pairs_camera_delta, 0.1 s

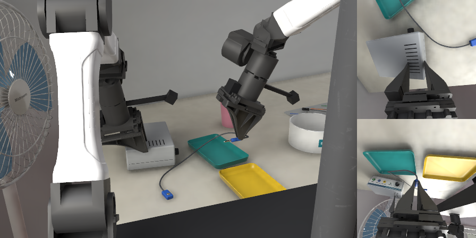R 149 37 904, -42 86 30, 29 44 -85, 7. L -84 60 935, 14 77 62, 13 61 -78, 38. Camera 1257, -3 -92 -38

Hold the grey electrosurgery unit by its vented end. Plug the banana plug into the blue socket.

R: position x=-24 y=-16 z=+34 rotation rx=+1.3 ry=+1.7 rz=+1.3 grip=-7 | L: position x=+0 y=+0 z=+0 rotation rx=+0.0 ry=-0.1 rz=-0.1 grip=-1
